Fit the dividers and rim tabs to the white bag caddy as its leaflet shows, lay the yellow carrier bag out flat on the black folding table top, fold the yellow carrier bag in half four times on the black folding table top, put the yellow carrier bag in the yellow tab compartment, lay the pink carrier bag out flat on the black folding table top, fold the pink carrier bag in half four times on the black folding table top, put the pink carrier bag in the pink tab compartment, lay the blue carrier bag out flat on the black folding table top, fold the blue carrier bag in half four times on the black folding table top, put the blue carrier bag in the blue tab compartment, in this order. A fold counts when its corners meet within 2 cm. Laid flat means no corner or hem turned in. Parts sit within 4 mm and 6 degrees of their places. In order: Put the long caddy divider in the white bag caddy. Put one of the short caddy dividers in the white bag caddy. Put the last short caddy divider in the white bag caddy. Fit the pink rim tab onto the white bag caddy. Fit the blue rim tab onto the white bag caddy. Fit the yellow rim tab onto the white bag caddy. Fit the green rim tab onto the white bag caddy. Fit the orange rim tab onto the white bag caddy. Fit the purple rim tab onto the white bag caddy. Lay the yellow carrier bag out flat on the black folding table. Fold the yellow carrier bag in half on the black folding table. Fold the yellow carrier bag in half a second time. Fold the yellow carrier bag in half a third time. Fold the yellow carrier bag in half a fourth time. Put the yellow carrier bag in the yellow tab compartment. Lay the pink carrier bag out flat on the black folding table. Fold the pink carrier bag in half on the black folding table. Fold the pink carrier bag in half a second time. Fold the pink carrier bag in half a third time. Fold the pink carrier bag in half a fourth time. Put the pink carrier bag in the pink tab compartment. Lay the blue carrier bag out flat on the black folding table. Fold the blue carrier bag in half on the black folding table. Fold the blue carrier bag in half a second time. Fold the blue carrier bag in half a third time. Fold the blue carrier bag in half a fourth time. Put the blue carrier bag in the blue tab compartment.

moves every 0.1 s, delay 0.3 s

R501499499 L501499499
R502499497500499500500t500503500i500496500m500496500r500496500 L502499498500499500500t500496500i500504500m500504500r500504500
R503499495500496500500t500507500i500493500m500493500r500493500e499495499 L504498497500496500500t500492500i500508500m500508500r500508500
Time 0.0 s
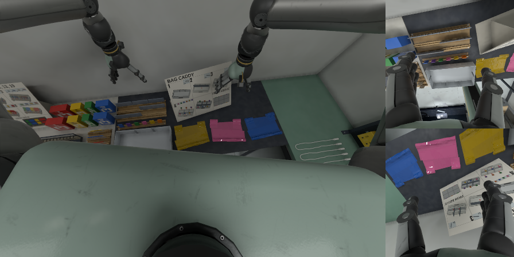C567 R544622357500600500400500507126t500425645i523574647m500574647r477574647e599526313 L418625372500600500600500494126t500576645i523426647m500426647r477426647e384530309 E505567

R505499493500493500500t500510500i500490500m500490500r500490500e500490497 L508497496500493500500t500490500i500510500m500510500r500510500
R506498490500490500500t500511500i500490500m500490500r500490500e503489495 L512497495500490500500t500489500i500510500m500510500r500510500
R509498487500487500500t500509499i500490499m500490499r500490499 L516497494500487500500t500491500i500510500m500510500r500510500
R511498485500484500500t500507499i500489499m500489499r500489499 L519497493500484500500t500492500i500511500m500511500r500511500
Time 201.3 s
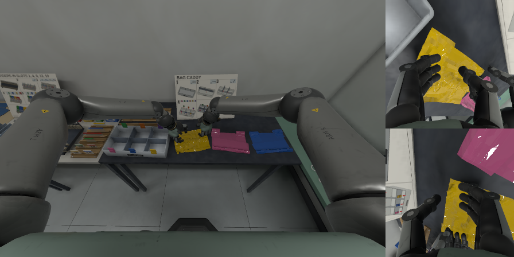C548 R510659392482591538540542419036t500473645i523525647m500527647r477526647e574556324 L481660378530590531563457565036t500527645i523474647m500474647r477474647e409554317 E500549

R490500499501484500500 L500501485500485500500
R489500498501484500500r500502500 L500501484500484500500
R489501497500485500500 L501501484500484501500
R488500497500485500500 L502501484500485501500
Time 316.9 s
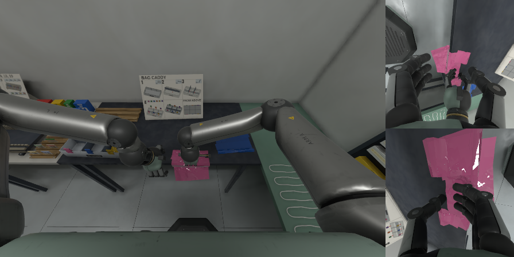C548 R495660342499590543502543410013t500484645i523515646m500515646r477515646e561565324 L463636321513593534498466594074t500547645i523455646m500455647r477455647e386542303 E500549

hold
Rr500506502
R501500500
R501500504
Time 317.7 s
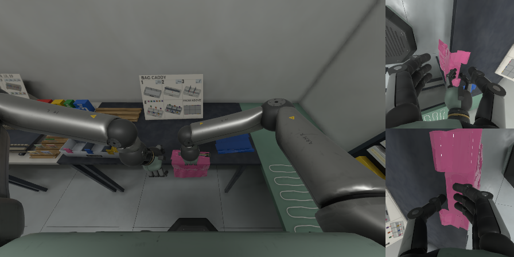C548 R495660343499591542502542409014t500484645i523515646m500515647r477516647e561565324 L463636321513593534498466594074t500547645i523455646m500455647r477455647e386542303 E500549

R501500514r500503501
R501501513m500502500
R502501513m500501500
R502500513r500502501
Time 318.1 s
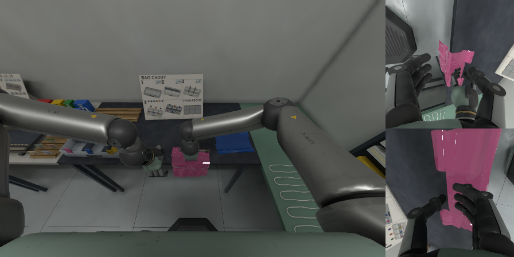C548 R495660349499591542502542409015t500484645i523515646m500517647r477517647e562564324 L463637321513593534498466594074t500547645i523455646m500455647r477455647e386542303 E500549

R501500513
R501500513m500499500r500501501
R501500512
R501500513
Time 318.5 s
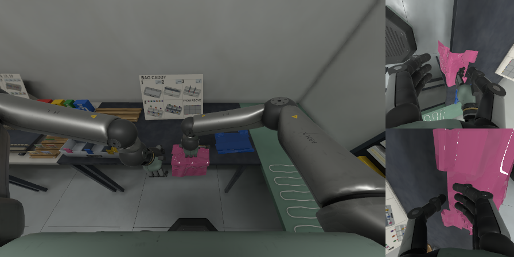C548 R495660355499591542502542409016t500484645i523515646m500517647r477517647e562564324 L463637320513593534498466594074t500547645i523455646m500455647r477455647e386542303 E500549

R501500513
R501500513m500499499r500501500
R501500512
R501500511
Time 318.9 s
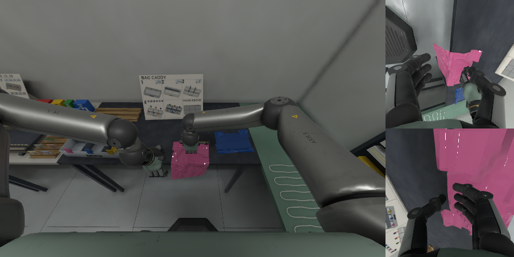C548 R495660361499591542502542409015t500484645i523515646m500516647r477516647e562563324 L463637320513593534498466594074t500547645i523455646m500455647r477455647e386542303 E500549

R501500512
R501500513
R501500512m500500501
R501500512
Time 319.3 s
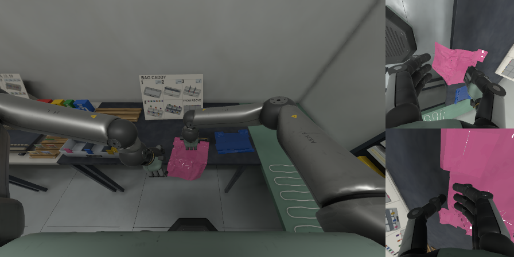C548 R495660366499591542502542409014t500484645i523515646m500515646r477515647e562563324 L463637320513593534498466594074t500547645i523455646m500455647r477455647e386542303 E500549

R500500512
R500501512
R501500512
R502500512m500501500r500502501
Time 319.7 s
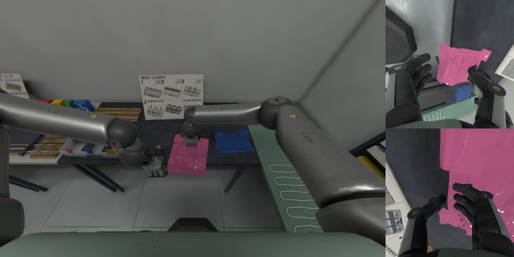C548 R495660372499591542502542409013t500484645i523515646m500515647r477515646e560563324 L463637320513593534498466594074t500547645i523455646m500455647r477455647e386542303 E500549

R502501512
R501501512
R501500512
R501500511
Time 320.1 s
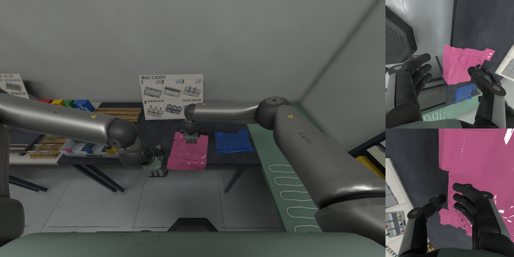C548 R495660378499591542502542409013t500484645i523515646m500514647r477515646e559563324 L463637320513593534498466594074t500547645i523455646m500455647r477455647e386542303 E500549

R501501510
Rm500502500
Rr500503502
R501500499m500502501
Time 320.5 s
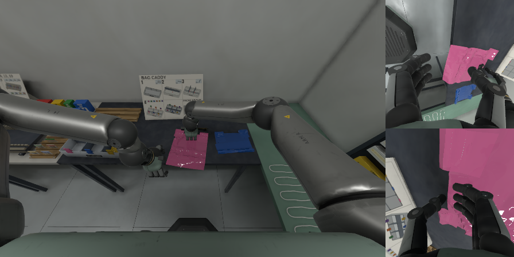C548 R495660383499591542502542409013t500484645i523515646m500514646r477514646e557564324 L463637320513593534498466594074t500547645i523455646m500455647r477455647e386542303 E500549

hold
hold
Rr500504501
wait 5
R501502499500499502500
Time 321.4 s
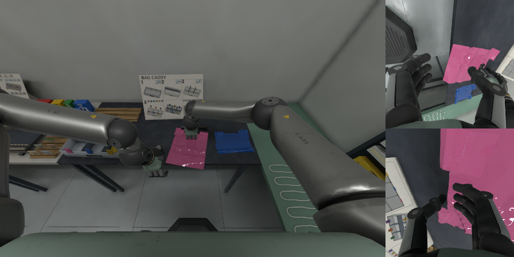C548 R495660385499591542502542409014t500484645i523515646m500515647r477515647e556564324 L463637320513593534498466594074t500547645i523455646m500455647r477455647e386542303 E500549

R502502499500498503500r500504501
R502502499500499502500
hold
R501501498500499500500
R501502499500498500500
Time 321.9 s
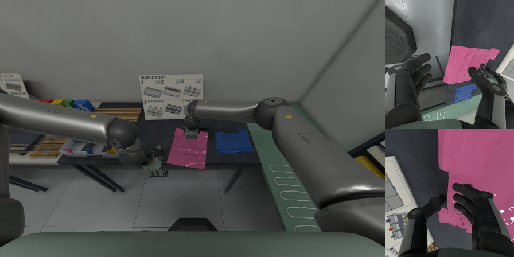C548 R495660385496591542502542409013t500484645i523514646m500515646r477515647e558564324 L463637320513593534498466594074t500547645i523455646m500455647r477455647e386542303 E500549

R500502499500496500500i500502501
R499501499500495500500
R498501500500494500500
R498502500500494500500
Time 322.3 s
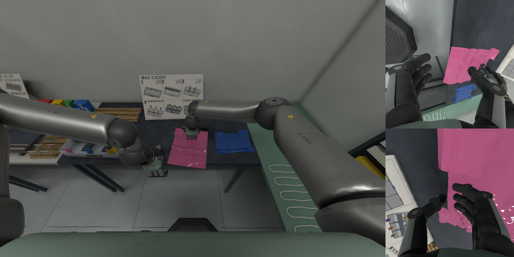C548 R495660385495591542504542409013t500484645i523514646m500514646r477515646e559564324 L463637320513593534498466594074t500547645i523455646m500455647r477455647e386542303 E500549

R499501500500494500500m500503501
R499501500500494501500i500503501
R499501500500496501500
R500501499500497500500
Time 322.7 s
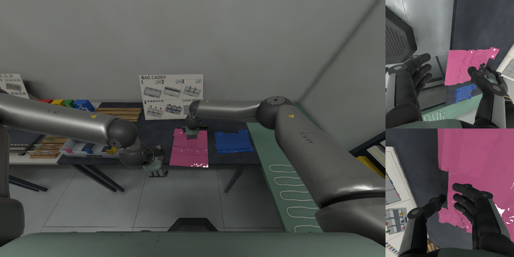C548 R494660385492591542511542410013t500484645i523514646m500514646r477515646e560563324 L463637320513593534498466594074t500547645i523455646m500455647r477455647e386542303 E500549

hold
Ri500503501r500502501
hold
Ri500503502
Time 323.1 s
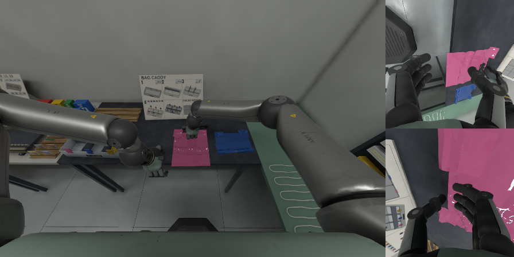C548 R493660386489591541517542411014t500484645i523515646m500515647r477516647e561563324 L463637320513593534498466594074t500547645i523455646m500455647r477455647e386542303 E500549

R500500498t500497500i500505502m500505501r500504501
R500492498t500494500i500510502m500509501r500508501 L503503499502500500500
R501482497t500491500i500515501m500513500r500513500 L506507499504500500500
R505476488501501501500t500489500i500513499m500511499r500511499 L509512499505500500500
R510479474502501502500t500488500i500510499m500509499r500510499 L511515499506500500500
R515487463503502503500t500487500i500508499m500509500r500509499 L513519498508500500500
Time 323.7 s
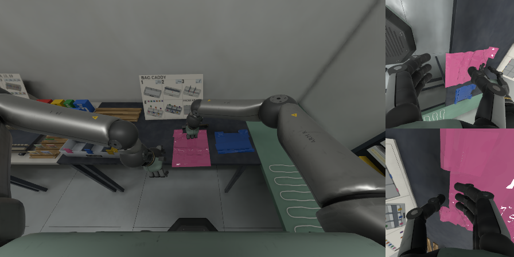C548 R493658385489591541517542411022t500481645i523520648m500520647r477520648e561562324 L464638320513592536498464593074t500547645i523455646m500455647r477455647e387542303 E500549

R518497455504502504500t500487500i500509500m500510500r500510500 L515522499510500500500
R519501451504502504500t500487500i500510500m500511500r500511500 L517525499511500500500
R519502451503502504500t500487500i500511500m500512500r500511500e530503491 L517525499511500500500
R518502452503502503500i500509500r500508500e525503492 L513523502511500500500
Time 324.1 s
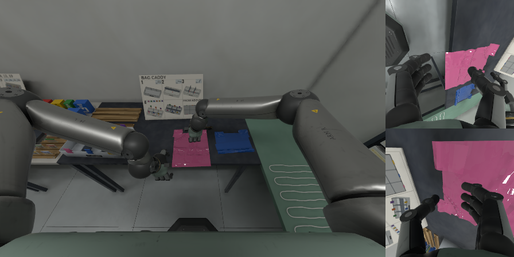C548 R498651373487589544513546412046t500468645i523533647m500532647r477532647e572557324 L469645321513588545498455589075t500547645i523455646m500455647r477455647e393549309 E500549

R517501452504502503500r500505500e523505492 L509521504511500500500
R517501451504502504500 L507520504511500500500
R518502452504502504500 L506518505510500500500
R517505454505502503500 L505514505508500500500
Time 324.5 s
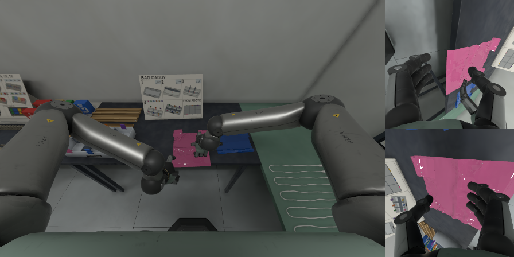C548 R506652352483585550508552415071t500455645i523544647m500544647r477544647e586559320 L474656322513580559498441580075t500547645i523455646m500455647r477455647e405562314 E500549

R514510460507503502500e505518494 L504511506505500500500
R507522472510503499500e491523500 L503510506e529485511
R501531486512502497500e474517508 L503509506501500500500e525487507
R501530496510502497500 L501510504e521491507
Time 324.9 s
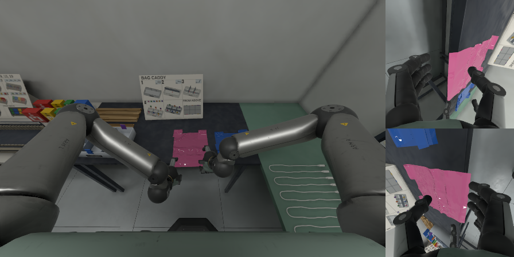C548 R514654333480580557502558419074t500453645i523545647m500545647r477545647e595564316 L476664325512571569498430572075t500547645i523455646m500455647r477455647e414566317 E500549

R502521504507501498500 L500509501e518494505
R502516505 L500507499e515497504
R501515502 L501507498e511498503
R501512500e482496505 L501506499e505499501
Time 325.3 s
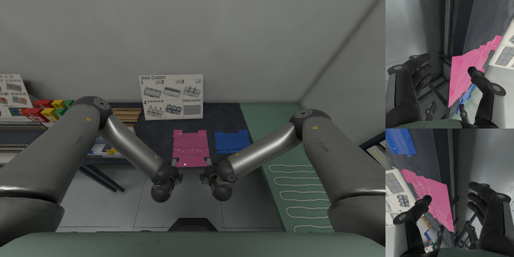C548 R516666328484571569501570428074t500453645i523545647m500545647r477545647e586570318 L477669328512570571498429570075t500547645i523455646m500455647r477455647e425562321 E500549

R500510500 L500505499e501502500
R500506499500500500500 Le499501501
L500502499t500497500
Rt500505501
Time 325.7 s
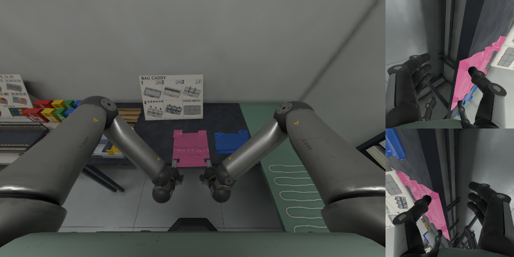C548 R516672329485570570501571429075t500452645i523545647m500545647r477545647e573566323 L478672328512570571498429570076t500548645i523455646m500455647r477455647e429563321 E500549

Rt500507501 Lt500495500
Lt500494500
Rt500509501
Rt500510501 Lt500493500e495499501
R498504499t500511501 L498502498t500493500e478503497
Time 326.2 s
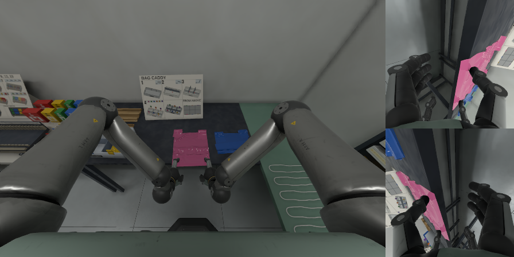C548 R516672330484569571501572430079t500448644i523545647m500545647r477545647e572566323 L478672328512569571498428570078t500551645i523455646m500455647r477455647e429563322 E500549

R496504498 L496501497t500492500e471504494
R495504494t500512501 L495501495e493499498
R496504491t500514501 L497501495t500491500e514494504
L499501496e513495503
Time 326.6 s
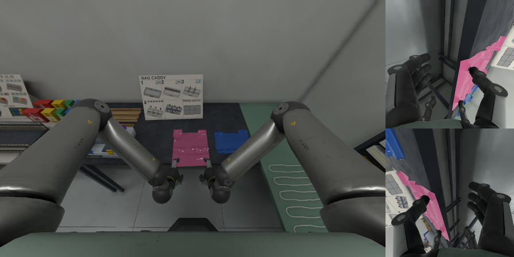C548 R516672330485568571501572431079t500448645i523545647m500545647r477545647e571566323 L477672328512569571498428570078t500550645i523455646m500455647r477455647e424564321 E500549

R500503496t500516500 Lt500490500e503498501
Rt500518500
Lt500490501
Rt500519500
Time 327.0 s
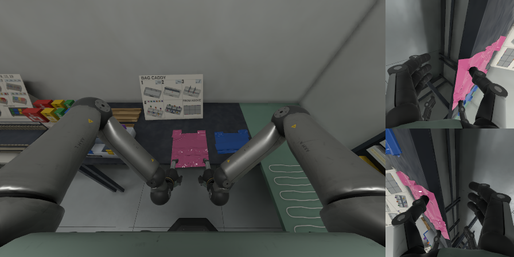C548 R514672328484568571501572431080t500447645i523545647m500545647r477545647e573569322 L476672327512569571498428570077t500549644i523455646m500455647r477455647e424563321 E500549

R501499501t500507500i500497500m500497500r500497500 L500497503t500497500i500504500m500503499r500503499e500495501
R503491508t500503500i500494500m500493500r500493500 L502488510t500499500i500507500m500506499r500506499
R503487516i500491500m500490500r500490500 L503484517i500510500m500509500r500510500
R501488520t500498500i500489500m500488500r500488500 L501489519i500511500m500511500r500511500
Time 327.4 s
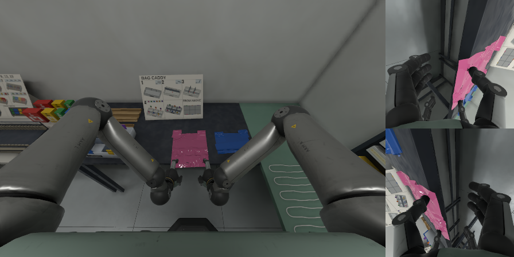C548 R514672328485568571501572431078t500449645i523545647m500545647r477545647e573569322 L476672327512569571498428570076t500548645i523455646m500455647r477455647e424563321 E500549

R500493513i500488500m500488500r500488500 L500493514i500512500m500512500r500512500
R500495503i500488500m500488500r500488500 L500495504i500512500m500512500r500512500
R500495497i500488500m500488500r500488500 L500495497i500512500m500512500r500512500
R500495495i500488500m500488500r500488500 L500495494i500512500m500512500r500512500
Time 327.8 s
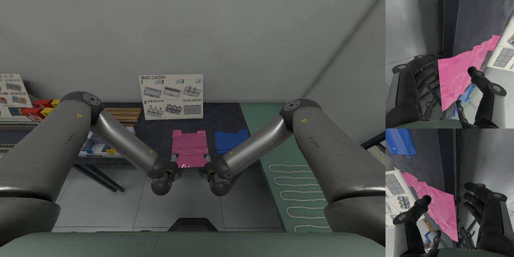C548 R515668334485570570501571430067t500452645i523538647m500536647r477536647e577564322 L477667333512570570498429571066t500547645i523463646m500463647r477463647e421558320 E500549

R500495495i500488500m500488500r500489500 L500495495i500498500m500512500r500512500
R500495495t500506500i500498499m500499499r500499499 L500495495t500495500i500500499m500500499r500500499
R500497496t500508500i500500499m500502499r500501499 L501497496t500490499i500502499m500500499r500500499
R500499496t500511499i500499498m500501499r500500499 L501500496t500487499i500506499m500500499r500500499
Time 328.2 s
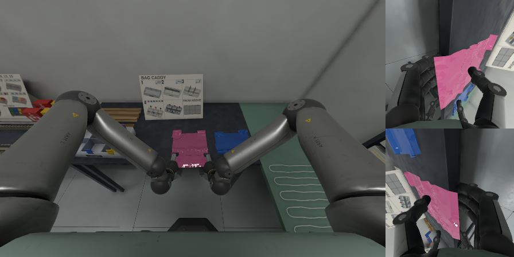C548 R515666334485570570501571429052t500451645i523523647m500521647r477521647e579563322 L476665333512570570498429571051t500547645i523478647m500478647r477479647e419557320 E500549

R499500496t500509499m500498499 L500500496t500499500i500500501m500501501r500500501
Rt500501500i500499501m500500501r500500501 L500499497t500500501i500501501m500503501r500503501
R500499498t500501501i500497501m500497501r500497501 Lt500499501i500503501m500503501r500503501
Rt500503501i500497501m500497501r500496501 Lt500493500i500505500m500505500r500505500
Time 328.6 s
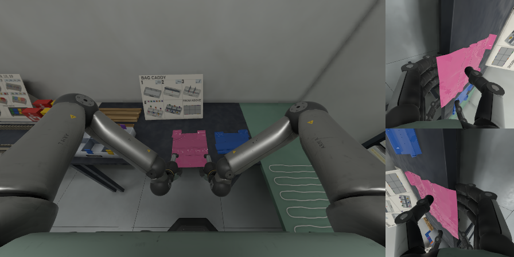C548 R515665333485570570501571429043t500459645i523520646m500520646r477519646e581565321 L477664332512570570498429571040t500538644i523479646m500480646r477481646e417559319 E500549

Rt500508500i500495500m500495500 Lt500490500i500506500
Rt500511500i500497500m500497500 Lt500488500m500502500
Rt500512500 Lt500488500i500503500
Rt500512500 Lt500494500i500503500m500502500r500502500
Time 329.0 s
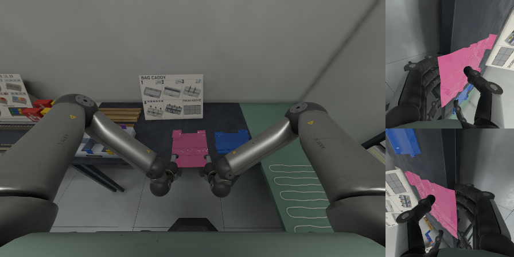C548 R516665332485570570501571429038t500462645i523517647m500517647r477516647e581566321 L476664332512570570498429571035t500537645i523482647m500484647r477484647e417559319 E500549

Rt500513500 Lt500497501i500503500m500503500r500502500
Rt500506499i500498499m500498499r500498499 Lt500497501i500503500r500502500
Rt500512495i500493497m500493497r500493497 Lt500497501m500503500r500502500
Rt500502500i500500499m500499500r500500499 Lt500496501i500503500m500504500r500502501
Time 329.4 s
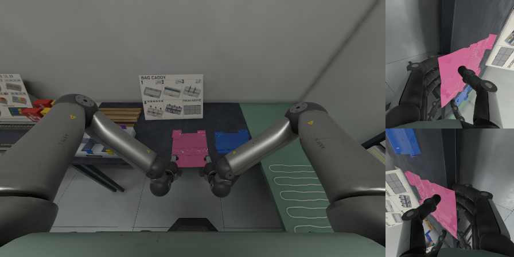C548 R516665332485570570501571429025t500472645i523515647m500515647r477515647e581566321 L476664332512570570498429571023t500526645i523485647m500485647r477486646e417559319 E500549

Rt500503501i500502501m500502501r500502501 Lt500495500i500504499m500504499r500503500
Lt500495500i500505499m500504499
Rt500503499i500499500m500499500r500499500 Lt500494500i500505498m500503499
Rt500512495i500493498m500494498r500493498 Lt500494499m500503499
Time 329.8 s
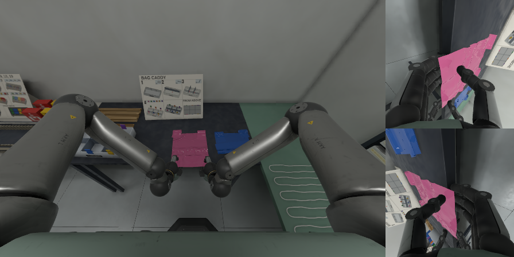C548 R516665332485570570501571429011t500483643i523512645m500511646r477511645e581566321 L476664332512570570498429571016t500523646i523487647m500490647r477488647e417559319 E500549

Rt500501500i500501500m500501500r500501500 Lt500494499m500504499
Ri500502501 Lt500493499m500504499
Ri500504501m500504501r500504501 Lt500494499m500505499
Rt500497502i500502501 Lt500494499m500505498
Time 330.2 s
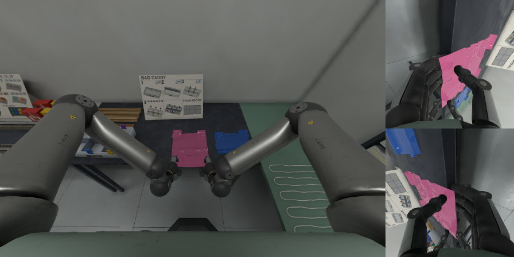C548 R516665332485570570501571429006t500487643i523511646m500511646r477511646e581566321 L476664332512570570498429571007t500517646i523489647m500492646r477490647e416560319 E500549

Ri500501500 Lt500495499i500502499
Rt500506500i500497500m500492499r500496500 Li500501500
Rt500509499
Rt500508499r500496500
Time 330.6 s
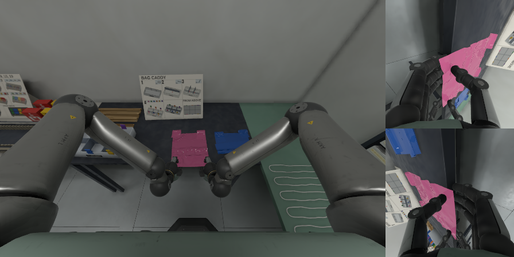C548 R516665332485570570501571429012t500484645i523514647m500514646r477514646e581566321 L476664332512570570498430571001t500511645i523490646m500493646r477490647e416560319 E500549

Rt500510498
Rt500514496i500497500m500495499
Rt500517493i500496499m500493498
Rt500519492i500495499m500491497
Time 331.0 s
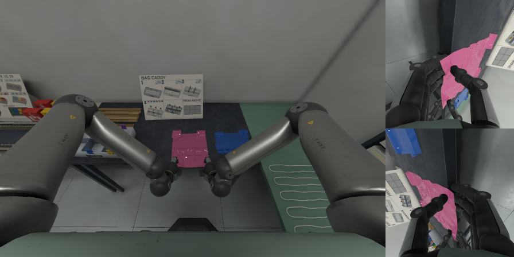C548 R515665332485570570501571430003t500487646i523512647m500508646r477510647e581565321 L476664332512570570498429571000t500509645i523490646m500493646r477490647e416560319 E500549

Rt500519490i500494498m500489496
Rt500519489i500493497m500487494
hold
hold
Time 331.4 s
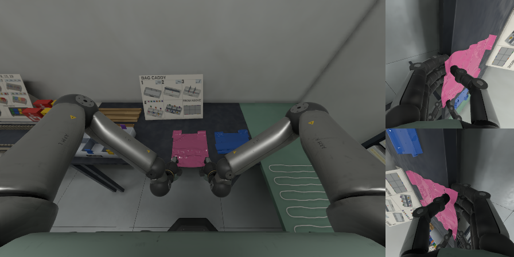C548 R515664333484569570501571430000t500491645i523513647m500509647r477510646e582566321 L476664332512570570498429571000t500509645i523490646m500493646r477490647e416560319 E500549

Rt500499500i500498499m500497499
Rt500498500
Ri500497499
R500502500
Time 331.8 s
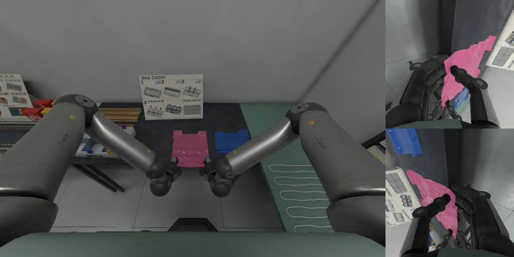C548 R515664333484569570501571430000t500493644i523512647m500509647r477510646e582566321 L476664332512570570498429571000t500509645i523490646m500493646r477490647e416560319 E500549

Rt500502501i500500501
Rt500504500
Rt500506500i500501501
Rt500508499i500501500
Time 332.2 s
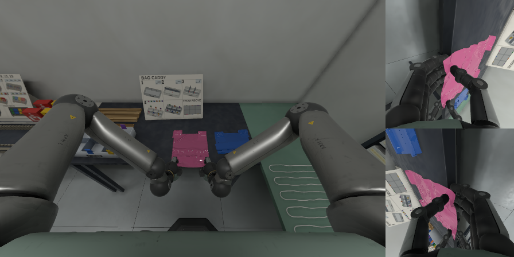C548 R515665332484570570501571430000t500490644i523511646m500508646r477510646e582566321 L476664332512570570498429571000t500509645i523490646m500493646r477490647e416560319 E500549

R499498501498500500500t500509498 L501494502499501500500
R498488504495500500500t500509497i500501499e519505493 L502485505496501500500e484492495
R498478508493500500500i500499498e526508489 L502475509494500500500i500499500m500502499e474493491
R498469513492500500500t500502498i500496497m500494497 L502467514493499500500m500502499
R499465519493500500500t500497500i500491497m500490496 L502465519493500500500i500503499
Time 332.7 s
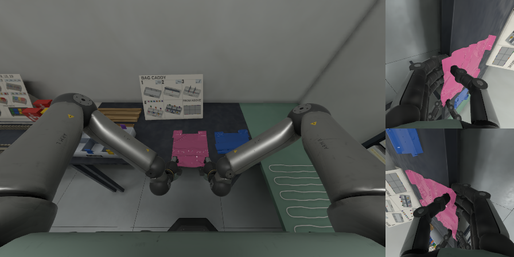C548 R515664333485570569501570429000t500492645i523512647m500509647r477510646e583566320 L477664332513571569499430571000t500509645i523489647m500492646r477490647e416559319 E500549

R500469523495500500500t500497500i500495499m500493497 L500470522494500500500
R500472526496501500500i500500501m500495498 L500472525496500500500
R500475527496501500500t500499500 L500474526497500500500
R500475528497500500500 L500475528497500500500
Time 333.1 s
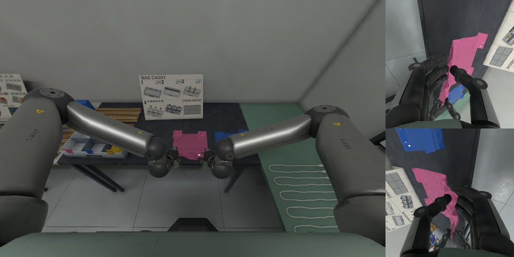C548 R514651339484578560501561421000t500494644i523510645m500510647r477510646e592565317 L477650339513578561498439579000t500509645i523487647m500492646r477490647e406553316 E500549

R500475529497500500500 L500476528496500500500e497480497
R500476529497500500500i500501501 L500476529496500500500
R500477528497500500500 L500476528497500500500
R500476528497500500500 L500477528498500500500
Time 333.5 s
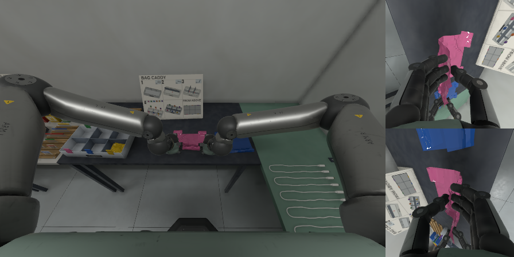C548 R514640351485582556501556417000t500492644i523510646m500509646r477510646e595556317 L477639351513582556498443582000t500509645i523487647m500492646r477490647e402543313 E500549

R500476529 L500477529498500500500
R500478528499500500500 L500477528
R500477529499500500500 L500476529
R500477529 L500477529499500500500e508488501
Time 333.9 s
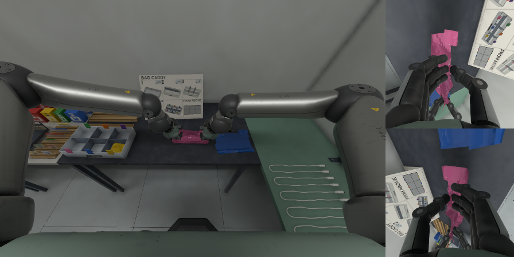C548 R514630364485584552501553415000t500492644i523511647m500508646r477510646e596549317 L477629364513584552498447585000t500509645i523487647m500492646r477490647e401536312 E500549

R500477530499500500500 L500477529
R501477530 L500477530499500500500
R500478529499500500500 L500478529
R500478529e486487504 L500478529
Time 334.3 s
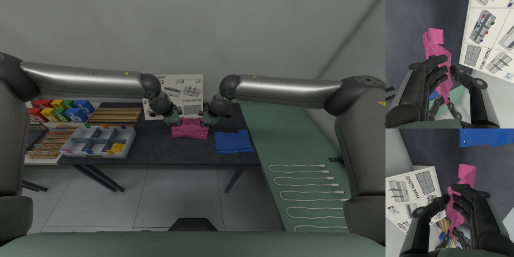C548 R514620377485585550501551414000t500492644i523511647m500508646r477510646e594544317 L477619377513585551498449586000t500509645i523487647m500492646r477490647e403531311 E500549

R500479529 L499479529500500500500
R500478530 L500479530
R500479530 L500479531
R501478530 L500478529
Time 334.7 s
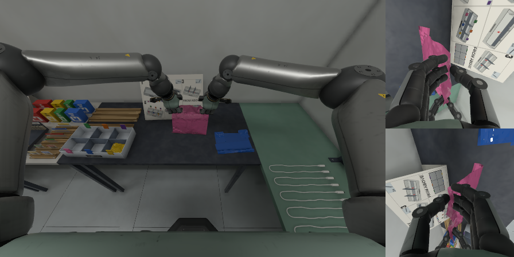C548 R514612389485586549501550413000t500492644i523511647m500508646r477510646e589539319 L476611388513586550498450587000t500509645i523487647m500492646r477490647e407528312 E500549

R501476527 L500476526
R500472522 L500472522
R500467516 L500467517
R500469510 L500469510
